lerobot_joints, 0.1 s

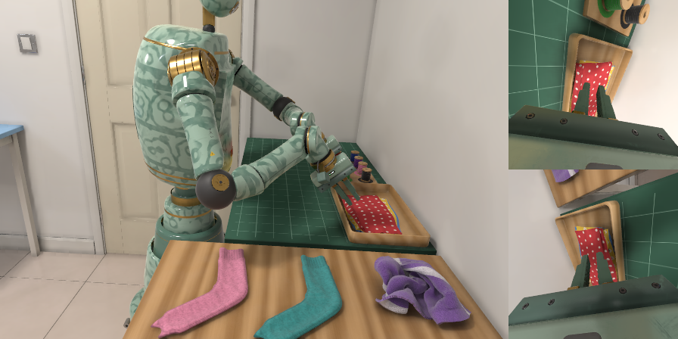R joints 24 41 -29 121 47 -93 -21, 516 -259 95, 65 0 -76, -76 0 -65, 14. L joints 64 0 -83 90 52 -111 29, 514 -72 92, 64 0 -77, 77 0 64, 14. Torso joints 310. Base. Camera 270 -1186 521, -3 93 -36, 100 5 4
{"right_j1.pos": 23.9, "right_j2.pos": 40.8, "right_j3.pos": -28.7, "right_j4.pos": 121.1, "right_j5.pos": 47.1, "right_j6.pos": -93.4, "right_j7.pos": -20.8, "right_grip.pos": 13, "left_j1.pos": 64.4, "left_j2.pos": 0.2, "left_j3.pos": -82.7, "left_j4.pos": 89.5, "left_j5.pos": 52.3, "left_j6.pos": -111.5, "left_j7.pos": 29.4, "left_grip.pos": 13, "t1.pos": 310.4, "forward.pos": 0.0, "left.pos": 0.0, "turn_left.pos": 0.0}

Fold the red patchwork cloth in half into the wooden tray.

{"right_j1.pos": 24.0, "right_j2.pos": 42.1, "right_j3.pos": -27.3, "right_j4.pos": 125.3, "right_j5.pos": 50.9, "right_j6.pos": -98.4, "right_j7.pos": -18.0, "right_grip.pos": 13, "left_j1.pos": 64.1, "left_j2.pos": 0.0, "left_j3.pos": -80.6, "left_j4.pos": 93.4, "left_j5.pos": 55.6, "left_j6.pos": -118.2, "left_j7.pos": 32.0, "left_grip.pos": 13, "t1.pos": 310.4, "forward.pos": -0.1, "left.pos": 0.0, "turn_left.pos": 0.0}
